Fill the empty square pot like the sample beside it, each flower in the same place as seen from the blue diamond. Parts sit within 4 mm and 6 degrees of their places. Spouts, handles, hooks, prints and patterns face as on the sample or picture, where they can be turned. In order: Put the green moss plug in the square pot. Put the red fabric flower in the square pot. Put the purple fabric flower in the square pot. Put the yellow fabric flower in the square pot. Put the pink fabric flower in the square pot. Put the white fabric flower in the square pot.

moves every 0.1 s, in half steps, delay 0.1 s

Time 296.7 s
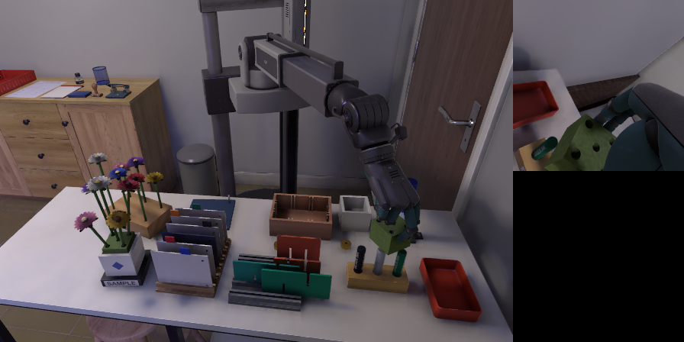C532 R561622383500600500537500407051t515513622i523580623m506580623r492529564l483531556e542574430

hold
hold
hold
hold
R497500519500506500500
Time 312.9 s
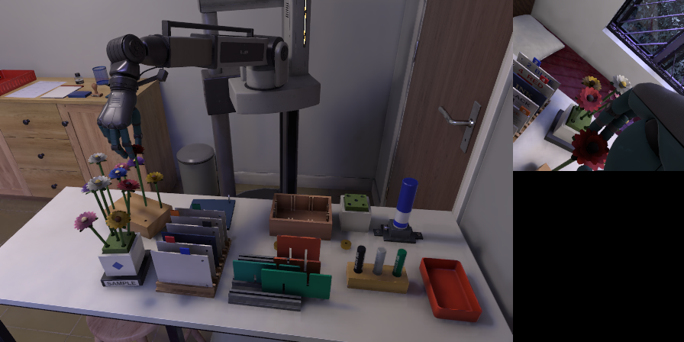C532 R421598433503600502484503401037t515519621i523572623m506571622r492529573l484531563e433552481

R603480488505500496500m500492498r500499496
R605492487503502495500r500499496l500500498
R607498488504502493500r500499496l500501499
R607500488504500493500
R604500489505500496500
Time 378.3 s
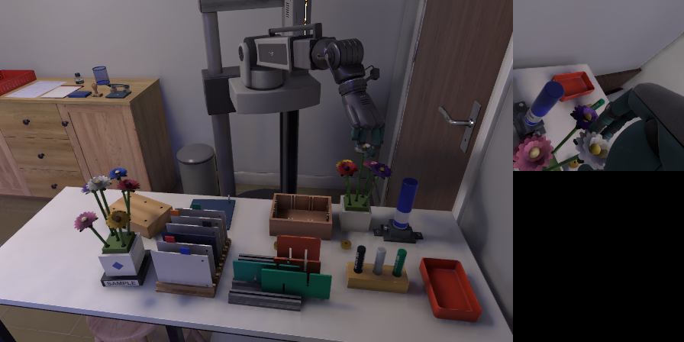C532 R560607436498600501535502406033t514521621i523570623m506569622r492529564l483531557e539561483

R499508497
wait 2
Rt502518496i500491498m499490497
R499512497
R499514497t502519495
R498516499m500490497
R498510499
R499506497t503520495i499492498m500491497
R499506497
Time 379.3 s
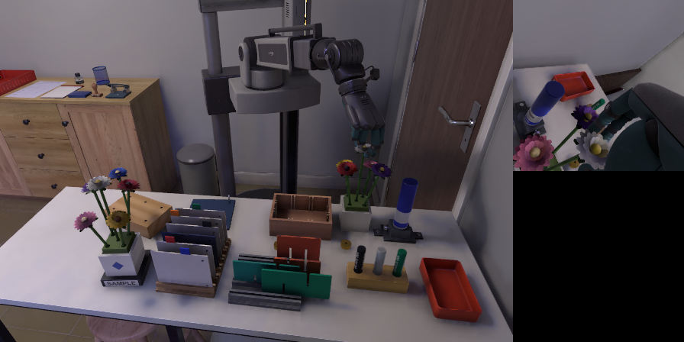C532 R560607436498600501535502406032t514521621i524569623m506568622r492529564l483531557e539561483

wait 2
R498504499t501510498i499496500m500495499r500500499
R499502497t499500500i500500501m500499500r500501500
Rt500499500i500501500m500501500r499500500
R498502499r500499500
R497500498t500501500m500501500r500500499
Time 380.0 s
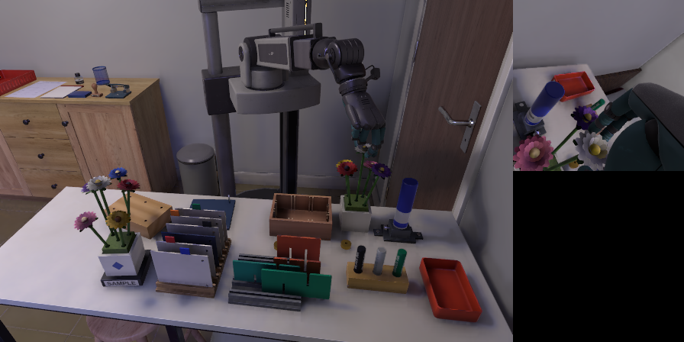C532 R560607436498600502535502406036t514519621i524570623m506569622r492529565l483531557e539561483

R497496496t500500499i500501500m500501500r500500499
R499480497t500497500i500505500m500505500r500501500
R500460500t500492500i500511500m500512500r500500503l499501504
R496436507t500489501i500513500m500515500r499501509l499500506
R491422520t500494500m500510500r499501508l500500510
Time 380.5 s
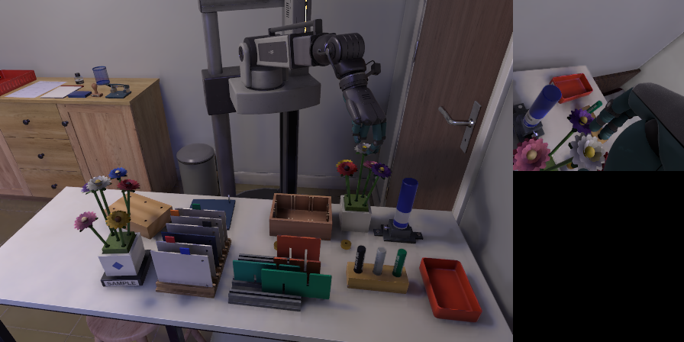C532 R560603436498600502535502406047t515515621i524577623m506576622r492529566l483532558e539557483

R481438547t500499500r499502508l500501507
R473462570l500501504
R476482564r500501503l500501502
R482490545l500500502
R490496522l500500504
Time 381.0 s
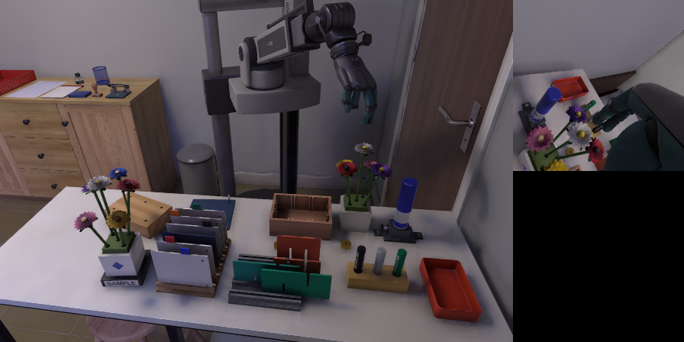C532 R556589448498600501535502406061t515509621i524586623m506586622r491531577l482532567e535546495

R495500504l500500503
hold
hold
hold
hold
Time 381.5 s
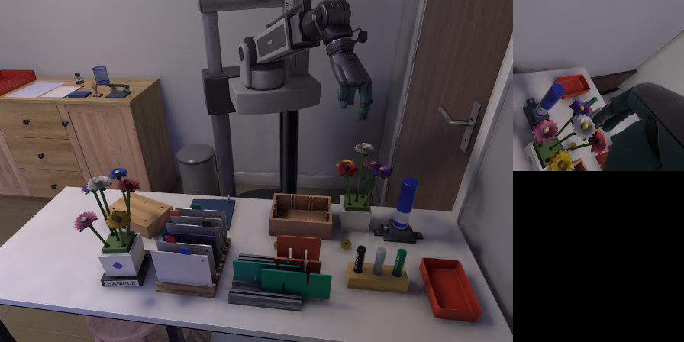C532 R554588452498600502535502406061t515509621i524586623m506586622r491531578l482532570e534546498

hold
hold
hold
R498500499
hold
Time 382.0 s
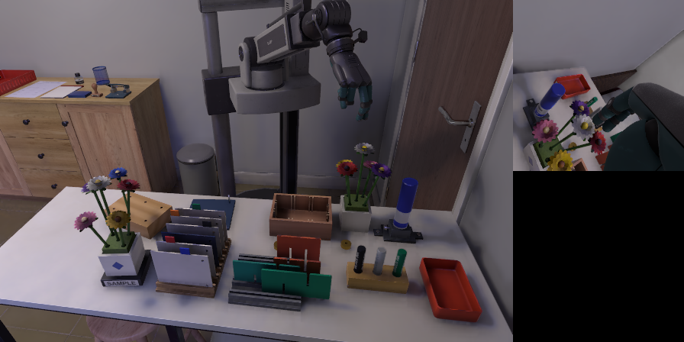C532 R554588452498600502535502406061t515509621i524586623m506586622r491531578l482532570e534546498

hold
hold
hold
hold
hold
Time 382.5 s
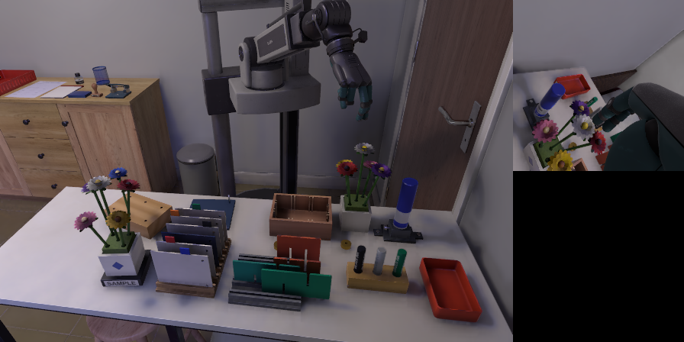C532 R554588452498600502535502406061t515509621i524586623m506586622r491531578l482532570e534546498

done
